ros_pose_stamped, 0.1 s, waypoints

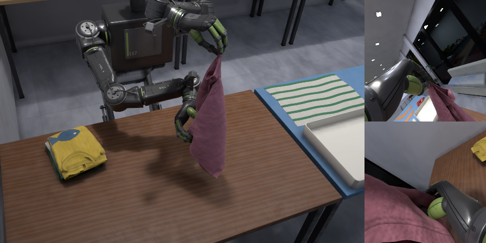R 625 29 238, 96 18 -21, 14 -97 -19, 25, tips 16 31 123, 21 70 125, 4 72 124, -13 70 122, -27 72 109. L 623 71 560, 53 47 -70, -53 -47 -71, 0, tips 15 -43 122, 21 -56 125, 4 -55 124, -12 -52 121, -28 -54 110. Base. Camera 1448 -394 1138, -67 30 -68, 36 93 6
right_pose: {position: {x: 0.6253, y: 0.0294, z: 0.2378}, orientation: {x: -0.777, y: 0.006, z: -0.617, w: 0.120}}
right_gripper: {position: 0.0249}
right_thumb: {thumb_x: 0.0159, thumb_y: 0.0309, thumb_z: 0.1227}
right_index: {index_x: 0.0211, index_y: 0.0698, index_z: 0.1248}
right_middle: {middle_x: 0.0040, middle_y: 0.0718, middle_z: 0.1245}
right_ring: {ring_x: -0.0127, ring_y: 0.0703, ring_z: 0.1215}
right_little: {little_x: -0.0270, little_y: 0.0719, little_z: 0.1094}
left_pose: {position: {x: 0.6226, y: 0.0713, z: 0.5597}, orientation: {x: -0.842, y: 0.379, z: -0.156, w: 0.351}}
left_gripper: {position: 0.0000}
left_thumb: {thumb_x: 0.0152, thumb_y: -0.0427, thumb_z: 0.1222}
left_index: {index_x: 0.0210, index_y: -0.0565, index_z: 0.1247}
left_middle: {middle_x: 0.0041, middle_y: -0.0554, middle_z: 0.1241}
left_ring: {ring_x: -0.0122, ring_y: -0.0522, ring_z: 0.1212}
left_little: {little_x: -0.0278, little_y: -0.0543, little_z: 0.1096}
base: {forward: 0.0000, left: 0.0000, turn_left: 0.000}

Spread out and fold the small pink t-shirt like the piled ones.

right_pose: {position: {x: 0.6250, y: 0.0308, z: 0.2375}, orientation: {x: -0.778, y: 0.006, z: -0.617, w: 0.120}}
right_gripper: {position: 0.0202}
right_thumb: {thumb_x: 0.0158, thumb_y: 0.0340, thumb_z: 0.1217}
right_index: {index_x: 0.0211, index_y: 0.0668, index_z: 0.1247}
right_middle: {middle_x: 0.0039, middle_y: 0.0691, middle_z: 0.1244}
right_ring: {ring_x: -0.0127, ring_y: 0.0676, ring_z: 0.1215}
right_little: {little_x: -0.0270, little_y: 0.0690, little_z: 0.1094}
left_pose: {position: {x: 0.6225, y: 0.0708, z: 0.5600}, orientation: {x: -0.842, y: 0.379, z: -0.156, w: 0.350}}
left_thumb: {thumb_x: 0.0162, thumb_y: -0.0470, thumb_z: 0.1201}
left_index: {index_x: 0.0203, index_y: -0.0525, index_z: 0.1239}
left_middle: {middle_x: 0.0042, middle_y: -0.0543, middle_z: 0.1236}
left_ring: {ring_x: -0.0122, ring_y: -0.0530, ring_z: 0.1213}
left_little: {little_x: -0.0277, little_y: -0.0542, little_z: 0.1096}
base: {forward: 0.0000, left: 0.0001, turn_left: 0.000}
